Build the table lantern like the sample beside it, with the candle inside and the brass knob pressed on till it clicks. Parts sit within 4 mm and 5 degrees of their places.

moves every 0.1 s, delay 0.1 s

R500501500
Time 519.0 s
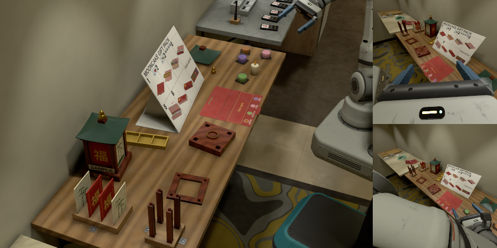C539 R602722695422543454445487582110e663648646

B500500502
B500500507
B500500515
B500500525
B500500534
R499501499 B500500545
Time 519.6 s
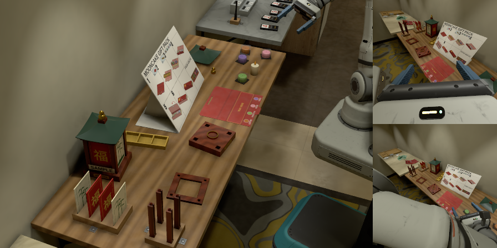C539 R600722693423543452443487581110e662648646

B500501554
B500501563
B500501571
B500502578
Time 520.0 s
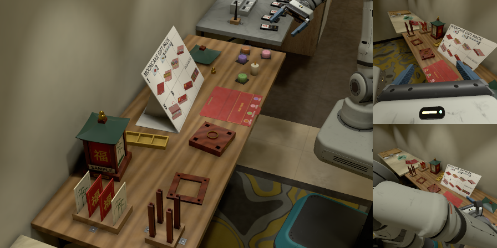C539 R591722684429543444434487574110e658648643

B500502586
R499501499 B500503595
B500503601
B501504605
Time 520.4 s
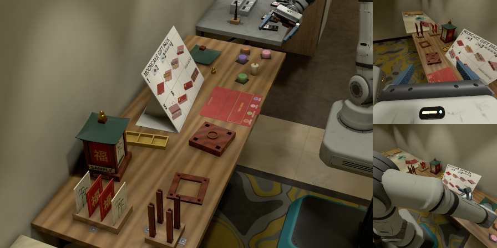C539 R579722667440543432422487561110e651648639

B500504610
R501501501500499500500 B500505616
R501501500 B501508616
B500507615
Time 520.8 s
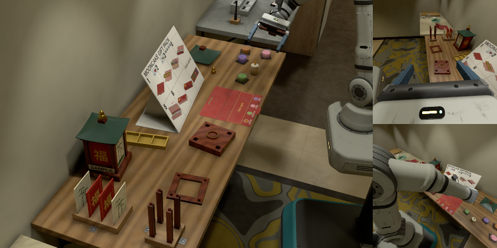C539 R568721642458543420409487540110e644648631

B497505617
B501510613
B502512609
B500508608
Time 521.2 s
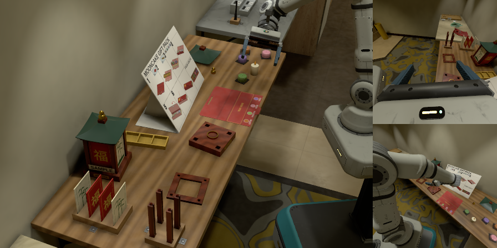C539 R562722611481543412402487515110e639648622

B501511608
B503515601
B501511598
B501512600
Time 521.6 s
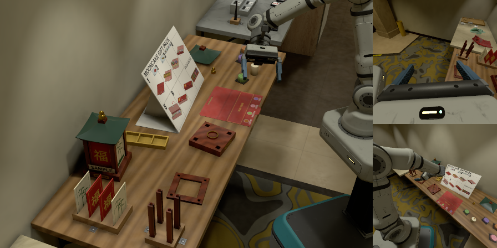C539 R564722581504544410401488490110e637648613

B504517586
B502514576
B500512575
R500500507499501500500 B502517566
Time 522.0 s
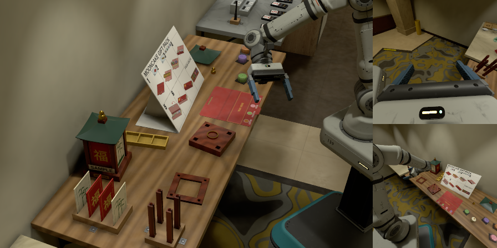C539 R573722558525543413406487467110e636648602

B500516560
B498515558
B499518552
B498519545
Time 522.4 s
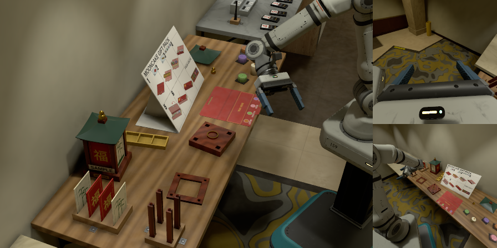C539 R579722545535542416411487456110e636648598

B497518538
R499500505 B497519532
B498520524
hold
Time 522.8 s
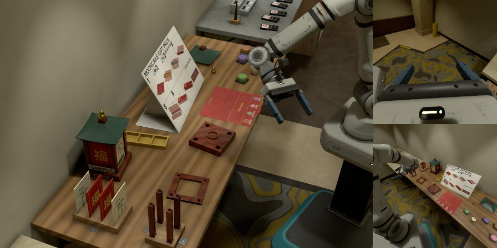C539 R585722534543543420416487448110e637648593

B499520508
R499500502 B505520504
R500501499 B513520499
B522519489
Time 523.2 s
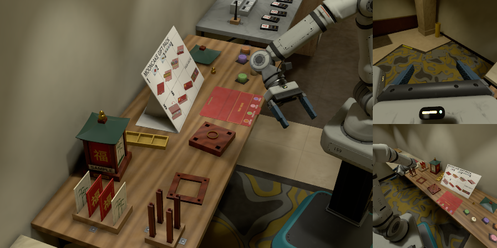C539 R588721528546543422418487444110e635648588

B529518484
B534517483
R499502499 B539516483
B543516483
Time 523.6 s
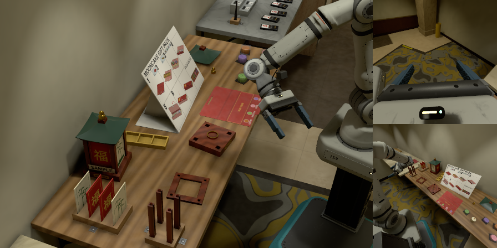C539 R580722515547543423419487443110e626648575

B545515483
B547514483
B547514483
B545513483
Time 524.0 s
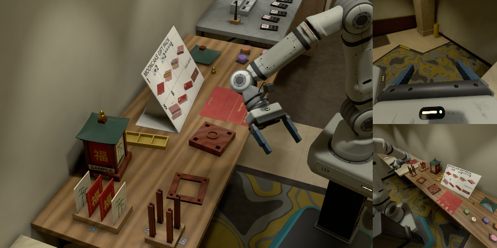C539 R567722498547543423419487443110e614648558

B542513483
B538512483
B532512482
B526512482
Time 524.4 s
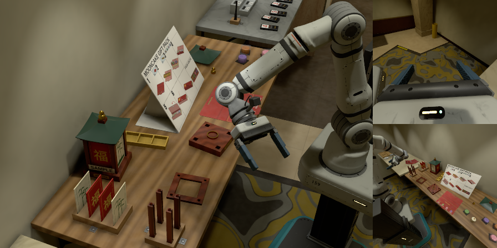C539 R557722483548543423419488443110e604648543

B519511482
B510511482
B503511480
B503511476
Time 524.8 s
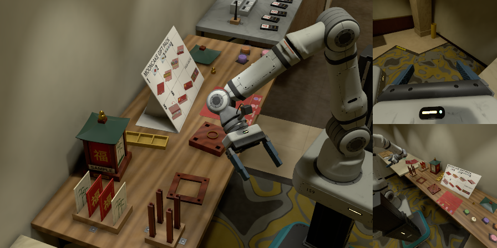C539 R551722477547543423418488443110e600648539

B510510467
R498502498 B520509449
R497502498 B528507425
R498501501500501500500 B534506405
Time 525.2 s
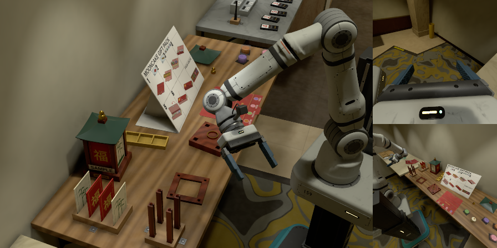C539 R545722474544543421417487446110e594648533

B539503390
R499502501 B542500378
B543499372
B543497372
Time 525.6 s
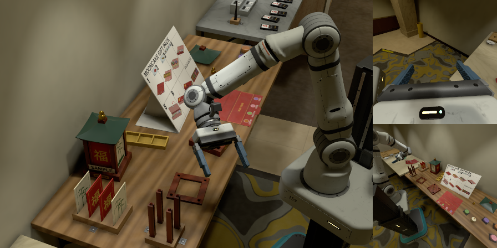C539 R521722479529543414408487463110e580648528

B540494381
B537491395
B528491412
B521488438
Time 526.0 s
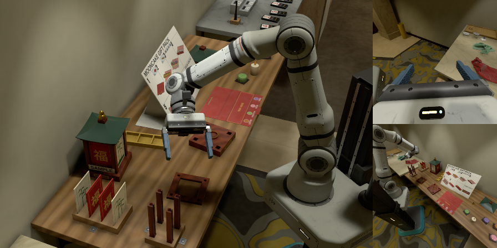C539 R499722492510543410402488483110e569648528

R501500499 B512485474
hold
R503500497500499500500
R503500499
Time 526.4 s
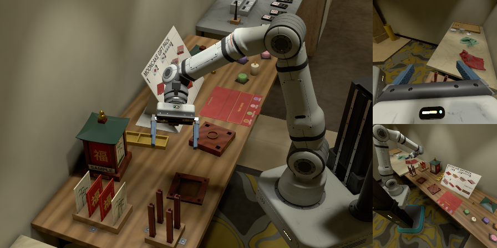C539 R491722501499543410401487495110e565648529

hold
hold
hold
hold
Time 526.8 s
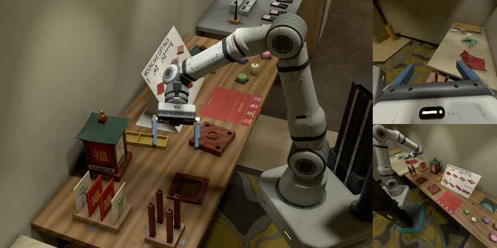C539 R492722501500543410401488494110e565648529

hold
hold
hold
R505495507500499500460 B500500500
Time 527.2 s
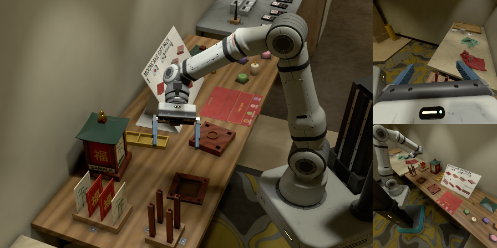C539 R492722501500543410401488494110e565648529

R511491517500497500460
R520495530501493500460
R527503540501488499460
R531510546501484499461
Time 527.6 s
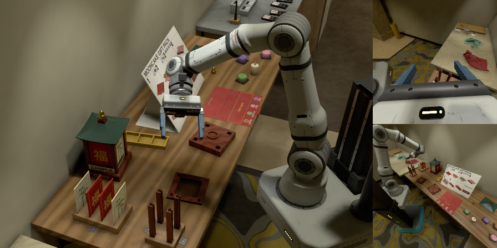C539 R498719510507544410402488487095e566648530

R533514548502482500500
R534516548502481500500
R533516547502481499500
R532516548502481499500
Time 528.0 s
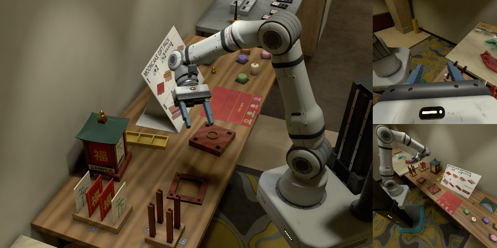C539 R513725533532546417409489459060e560651540

R533516549502480500500
R533516549502480501500
R532517549502480501500
R532517549502480500500
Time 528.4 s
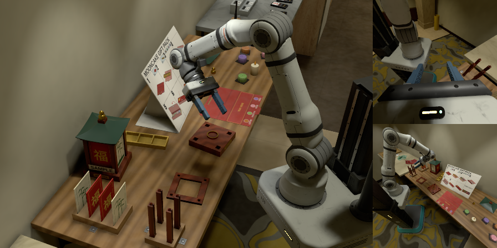C539 R526732554553549431424490435060e557655547

R531517550502481500500
R530516551502481501500
R529517552502480501500
R527517552502480501500
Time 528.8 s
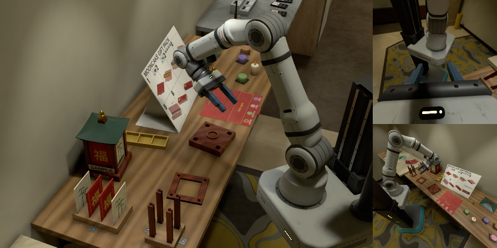C539 R538738576569551449445491417060e555658555

R526517553502480502500
R526517554502480502500
R525517554502480502500
R522517554502480502500
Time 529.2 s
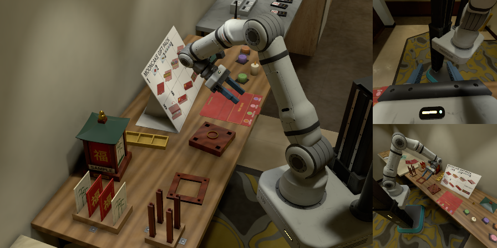C539 R549745599579554471470492405060e554662561

R521517555502480502500
R521517555502480502500
R519517556501480502500
R517517556501480502500
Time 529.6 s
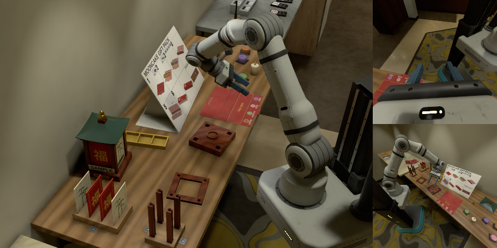C539 R557751623582557495498494400060e555665567

R517518556501480502500
R516518556501480502500
R514517557501480503500
R512517557500480503500
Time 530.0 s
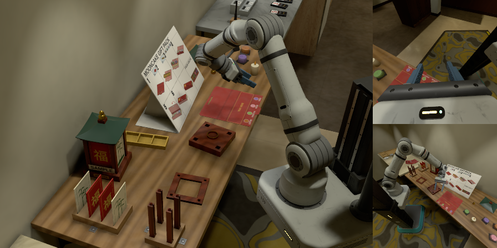C539 R564758647579559518526495403060e558669575

R512517557500480503500
R511517557500480503500
R509517557500481503500
R508518557500481502500
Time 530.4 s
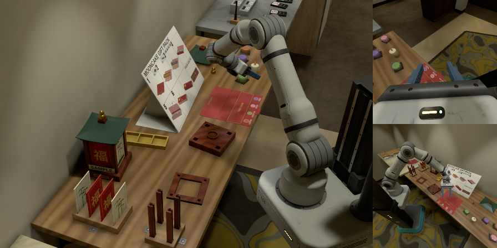C539 R568764671569562538551496414060e562674583

R508518557500480502500
R508517557500480503500
R508517556500480503500
R508518556499480503500
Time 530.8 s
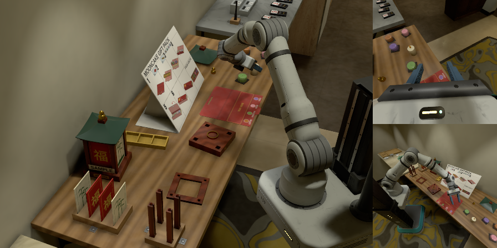C539 R571770692556564553570498429060e565679590

R507518556499480502500
R507519555499480502500
R507521553499481503500
R507524550500485502500
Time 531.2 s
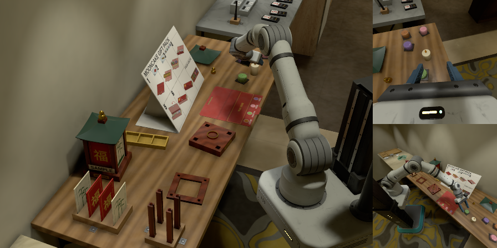C539 R574778719535567566589499454060e574693603

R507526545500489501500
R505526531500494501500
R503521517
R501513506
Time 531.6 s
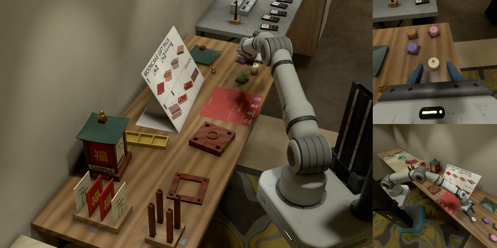C539 R577787732528567569593500462060e577708611

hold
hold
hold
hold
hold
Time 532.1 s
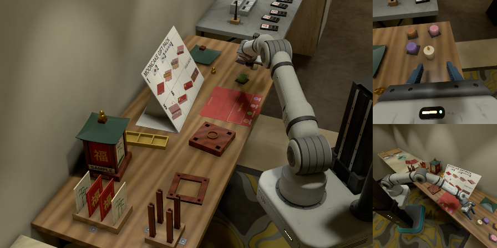C539 R577789733528567569593500463060e577709611

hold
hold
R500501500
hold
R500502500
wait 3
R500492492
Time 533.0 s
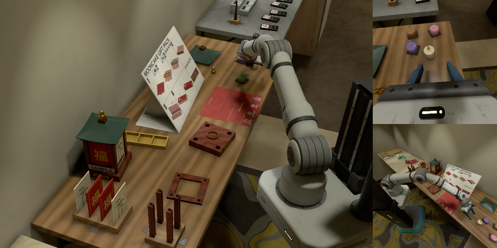C539 R577789733528567569593500463060e577710611

R501481483
R502468474
R502463468
R502459465
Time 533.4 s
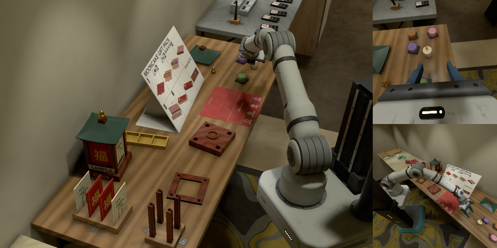C539 R578779725527567569593500463060e577699606

R503458464
R503458464
R503458464
R503458463
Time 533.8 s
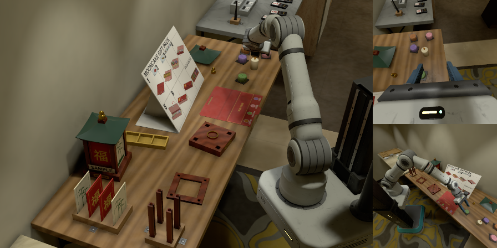C539 R579758708527567569593500463060e580674589

R503459464
R503464469
R502472475
R501485486
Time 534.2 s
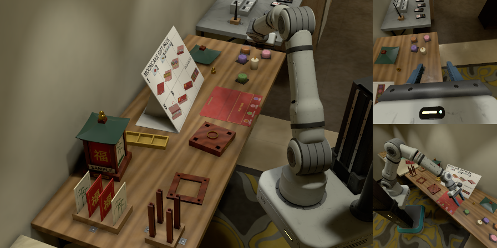C539 R580743694527567569593500463060e582661574

hold
R500502500
hold
hold
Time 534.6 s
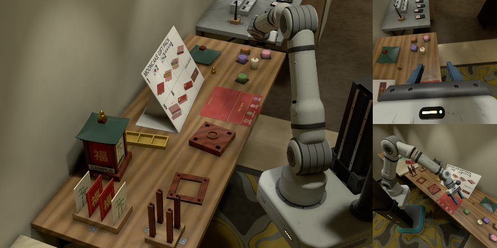C539 R581741693528567569593500463060e582660573

B500500506
B500500517
B500500534
R498501499 B500500550
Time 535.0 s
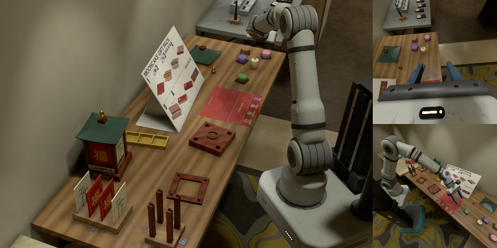C539 R578741692526567569593500464060e582660572

R498501500500499500500 B500499565
R498501500 B499499578
B499498589
R499501499 B499497597
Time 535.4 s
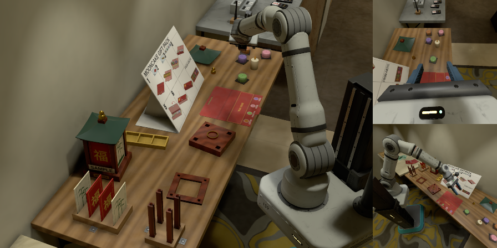C539 R550741684514567573598500481060e574660566

B499496603
R499501499 B498494606
B498492606
B500492600
